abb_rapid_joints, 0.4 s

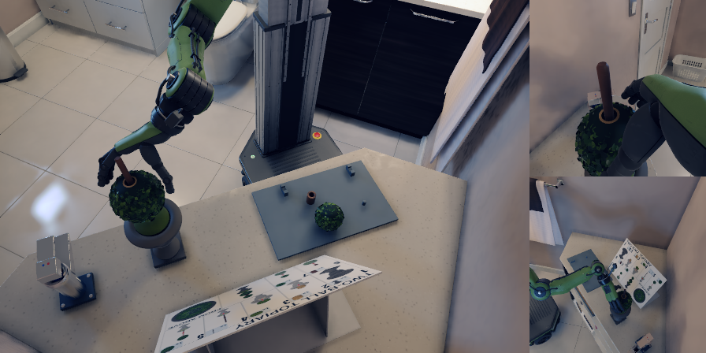R joints 24 50 76 -87 117, 513 -655 291, 50 -29 -81, -51 -86 -1, 96, tips 15 -22 118, 21 116 118, 4 116 119, -12 117 116. Torso joints 822. Base. Camera 976 -577 896, -52 23 -82, 39 92 1
MoveAbsJ [24.4,49.8,76.4,-86.9,116.9], vmax, fine, tool0;
g_MoveTo 96.0;
Set_thumb [14.8,-22.1,117.7];
Set_index [21.4,115.7,118.1];
Set_middle [4.2,116.1,119.4];
Set_ring [-12.2,116.7,115.6];
Set_torso [822.3];
Set_base [0.0,0.0,0.0];

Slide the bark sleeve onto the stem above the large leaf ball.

MoveAbsJ [20.3,50.6,93.9,-101.8,115.7], vmax, fine, tool0;
Set_thumb [14.8,-10.1,123.7];
Set_index [21.4,104.7,125.1];
Set_middle [4.2,104.1,125.4];
Set_ring [-12.2,105.7,121.6];
Set_base [0.1,0.0,0.0];
